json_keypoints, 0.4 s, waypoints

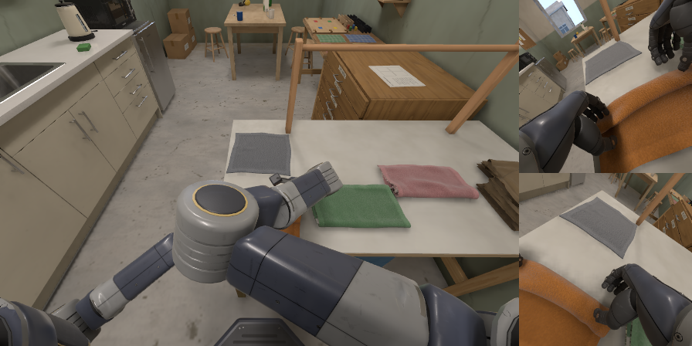R 491 -98 843, -16 15 -98, 99 0 -16, 42, tips 15 18 124, 21 75 125, 4 75 125, -13 76 122, -28 78 109. L 444 87 825, 10 -16 -98, -99 1 -11, 42, tips 15 -19 124, 21 -75 126, 4 -75 125, -12 -76 122, -27 -78 109. Base. Head 0 48. Camera 112 1 1418, 67 0 -74, 0 -100 0
{"right": {"points": [510.2, -115.8, 960.0, 460.8, -97.6, 847.8, 521.7, -97.6, 838.0], "thumb": [15.3, 18.4, 124.0], "index": [20.9, 74.8, 125.1], "middle": [4.2, 75.4, 125.4], "ring": [-12.9, 75.6, 121.8], "little": [-27.7, 77.7, 109.1]}, "left": {"points": [431.6, 106.4, 943.1, 413.5, 87.1, 822.1, 474.7, 86.8, 828.7], "thumb": [15.0, -18.7, 124.3], "index": [21.0, -75.3, 125.8], "middle": [4.1, -75.3, 124.6], "ring": [-12.3, -75.7, 121.7], "little": [-27.4, -77.6, 109.2]}, "base": [0.0, 0.0, 0.000], "head": [0.000, 0.838]}

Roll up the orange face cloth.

{"right": {"points": [507.4, -114.5, 956.5, 462.4, -96.4, 843.9, 512.6, -96.4, 835.3], "thumb": [15.3, 24.9, 123.5], "index": [20.9, 71.8, 125.1], "middle": [4.2, 71.9, 124.9], "ring": [-12.9, 71.6, 121.8], "little": [-27.7, 73.7, 109.1]}, "left": {"points": [434.4, 106.3, 948.0, 418.4, 87.2, 827.7, 470.5, 87.4, 832.1], "thumb": [15.5, -28.9, 122.3], "index": [21.0, -68.4, 124.4], "middle": [4.1, -73.0, 124.5], "ring": [-12.3, -69.5, 121.7], "little": [-27.4, -71.3, 109.2]}, "base": [0.0, -0.1, 0.000], "head": [0.001, 0.838]}
